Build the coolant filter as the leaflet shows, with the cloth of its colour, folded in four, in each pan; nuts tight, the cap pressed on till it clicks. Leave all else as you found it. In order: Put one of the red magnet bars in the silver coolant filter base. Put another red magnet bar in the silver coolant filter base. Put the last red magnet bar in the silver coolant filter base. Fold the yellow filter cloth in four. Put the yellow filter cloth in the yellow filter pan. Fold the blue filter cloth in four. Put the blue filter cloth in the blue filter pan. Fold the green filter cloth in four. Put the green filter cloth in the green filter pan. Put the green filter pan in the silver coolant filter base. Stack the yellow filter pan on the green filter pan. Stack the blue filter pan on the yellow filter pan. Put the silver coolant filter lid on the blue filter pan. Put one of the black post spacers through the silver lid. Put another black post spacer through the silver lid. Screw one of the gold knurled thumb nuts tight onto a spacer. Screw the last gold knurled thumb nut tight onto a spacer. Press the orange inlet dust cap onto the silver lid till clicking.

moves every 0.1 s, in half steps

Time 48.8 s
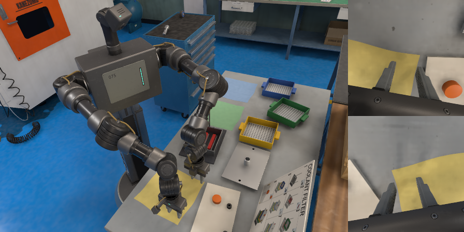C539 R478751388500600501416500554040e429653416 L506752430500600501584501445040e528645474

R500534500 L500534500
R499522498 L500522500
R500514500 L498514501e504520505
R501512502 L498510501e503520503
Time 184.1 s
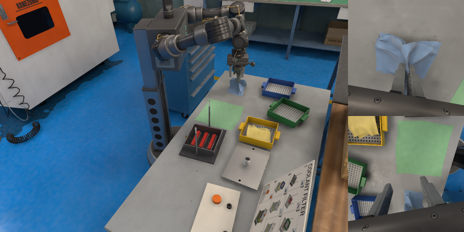C539 R572692561500600500402500520055e538603514 L591743627500600500451500413006e591639678

L504442499
L506442498e496450506
L508442498
L511442494
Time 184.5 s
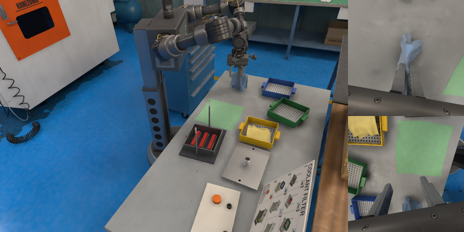C539 R572692561500600500402500520055e538603514 L593730627500600500451500413006e590629679

L520444491
L534446487
L545454483
L552462479
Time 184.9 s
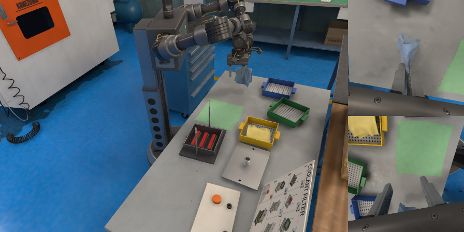C539 R572692561500600500402500520055e538603514 L600719624500600500451500413006e588622678

L557470475
L557476475
L552484479
L545488483
